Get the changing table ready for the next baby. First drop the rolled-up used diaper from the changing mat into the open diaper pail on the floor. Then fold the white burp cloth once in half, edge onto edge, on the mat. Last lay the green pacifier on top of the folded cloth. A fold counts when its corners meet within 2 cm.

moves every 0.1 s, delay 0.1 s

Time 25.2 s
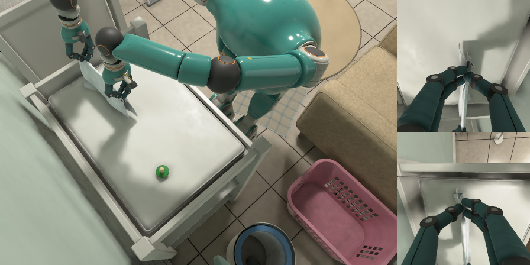C566 R401703412490599493571512569000t500491645i512504646m488504647e433655486 L437703376489599495429488431000t500510645i512498646m488497647e515650356

R520524520502500497500 L521525519502500496500
R520524520502500496500 L521524519501500497500
R520525520502501496500 L521524519501500497500
R520525520503501497500 L520524519502500496500
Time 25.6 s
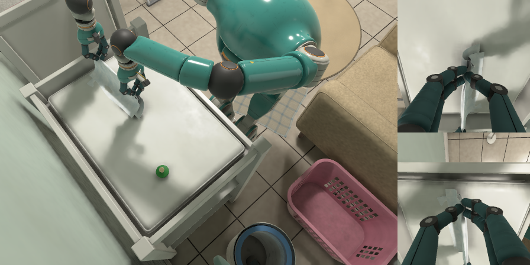C566 R409713421494600495571508570000t500491645i512504646m488504647e434658495 L446713385493600497428493431000t500510645i512498646m488497647e517650352

R519524520503500497500 L520523519502500496500
R517519517502500497500 L518519516502500497500
R514514514e505499511 L515514513501500498500
R512510512501500498500 L512510511501500498500
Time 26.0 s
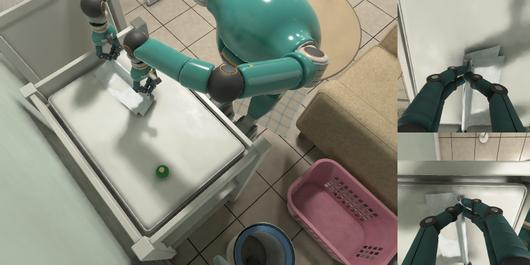C566 R418722429498600498572503569000t500491645i512504646m488504647e436660502 L454722393498600499428498431000t500510645i512498646m488497647e516652350

R510507510501500498500 L510507510501500498500
R506505507 L506504506
hold
hold
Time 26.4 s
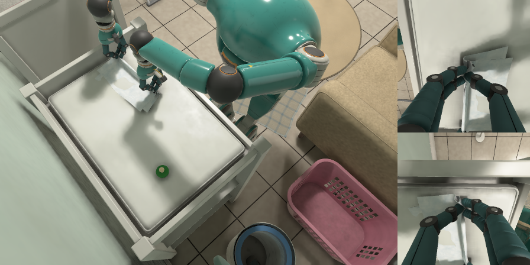C566 R422725433500600499572501569000t500491645i512504646m488504647e437660506 L458724397500600500428500431000t500510645i512498646m488497647e516653350

hold
R500501501t500510495i500493496m500491495 L501501500t500489495i500507496m500509495
R501501502t500501498i500502499m500501498 L502501501t500498498i500497499m500498498
R502500502t500492500i500512500m500512499 L502500501t500508500i500486500m500487499
R502500502t500488501i500515501m500516500 L502500502t500512501i500483501m500484500
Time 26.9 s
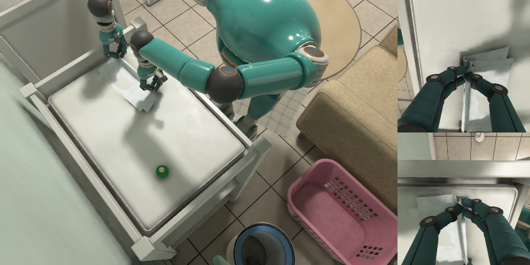C566 R422725433500600500572500569000t500491645i512505646m488504647e437660506 L459725397500600500428500431000t500509645i512497646m488496647e516653350

R504500504t500488502i500514501m500515501 L504500504t500511501i500485501m500485501
R506501506t500494501i500507501m500508501 L506501506i500492500m500492500
R507502506t500498500i500503500 L507501507t500502500m500497500
R507503506 L507502507
